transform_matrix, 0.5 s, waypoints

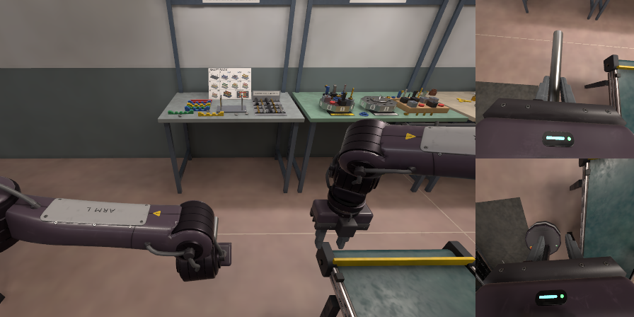R 477 -221 251, 0 0 -100, -1 -100 0, 42. L 508 70 174, 62 0 -79, 0 -100 0, 21. Base. Head 0 33. Camera 145 -1 710, 84 0 -55, 0 -100 0
right matrix: 1.000 -0.013 -0.002 0.477 -0.013 -1.000 0.005 -0.221 -0.002 -0.005 -1.000 0.251; gripper: 0.042
left matrix: 0.788 0.002 0.615 0.508 0.000 -1.000 0.003 0.070 0.615 -0.002 -0.788 0.174; gripper: 0.021
base: 0.000 0.000 0.000
head: -0.001 0.577

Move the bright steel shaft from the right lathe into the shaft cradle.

right matrix: 1.000 -0.013 -0.002 0.477 -0.013 -1.000 0.006 -0.221 -0.002 -0.006 -1.000 0.251
left matrix: 0.784 0.002 0.620 0.508 -0.001 -1.000 0.004 0.070 0.620 -0.003 -0.784 0.175; gripper: 0.000
base: 0.056 -0.005 0.000
head: 0.001 0.578
